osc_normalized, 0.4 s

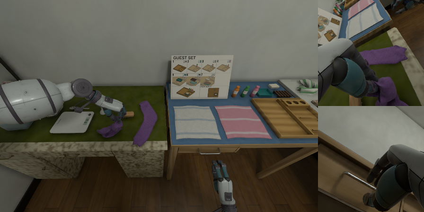R 465 -312 656, 97 1 -24, 24 0 97, 26, tips 21 35 153, 30 81 154, 5 81 154. L 661 232 827, 0 0 -100, -16 99 0, 0, tips 20 -46 154, 30 -62 155, 6 -62 154. Base. Head 0 46. Camera 216 0 1396, 70 0 -72, 0 -100 0

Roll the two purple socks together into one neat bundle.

[0.000, 0.000, 0.000, 0.000, 0.000, 0.000, 0.56, 0.000, 0.000, 0.000, 0.000, 0.000, 0.000, 0.000, 0.000, 0.000, -0.039, 0.090, 0.381, 0.006, -0.012, 0.176, 1.00, 0.000, 0.000, 0.000, 0.000, 0.000, 0.000, 0.000, 0.000, 0.000, 0.000, 0.000, 0.000, 0.000, 0.000]
